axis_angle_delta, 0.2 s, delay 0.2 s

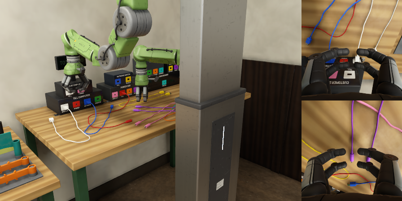R 388 -82 39, 0 0 -100, -71 71 0, 25, tips 18 -20 131, 18 20 131, -18 20 131, -18 -20 131. L 503 237 131, 3 2 -100, -1 100 2, 14, tips 18 17 128, 18 -13 127, -18 -13 127, -18 13 127. Base. Camera -659 762 477, 72 -62 -31, -66 -75 -2

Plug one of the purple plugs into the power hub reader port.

right position: 0.0 0.0 0.0; rotation: -0.16 -0.51 -0.84 0.1; gripper: 2.5; thumb: 0.0 0.0 0.0; index: 0.0 0.0 0.0; middle: 0.0 0.0 0.0; ring: 0.0 -0.1 0.0
left position: -5.6 -2.9 1.4; rotation: -0.42 0.88 -0.23 1.7; gripper: 2.4; thumb: 0.0 0.3 0.3; index: 0.0 -0.7 0.3; middle: 0.0 -0.7 0.3; ring: 0.0 0.7 0.3
base: 0.0 0.0 0.0
